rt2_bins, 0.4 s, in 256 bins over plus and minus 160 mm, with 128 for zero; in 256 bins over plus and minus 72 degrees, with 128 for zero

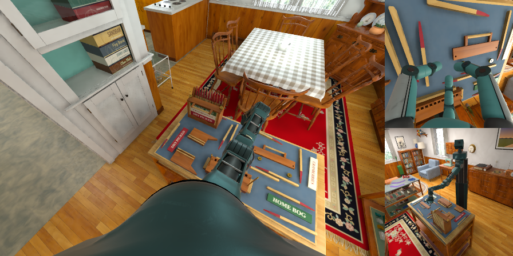R 566 -350 1005, -12 -33 -93, -86 -43 27, 28, tips 0 -25 151, 18 10 151, -18 10 151. Base. Camera 103 1 1687, 59 1 -81, 1 -100 0

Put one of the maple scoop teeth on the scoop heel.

0 128 144 112 138 121 109 198 128 129 128 128 128 128 128 128 128 128 128 128
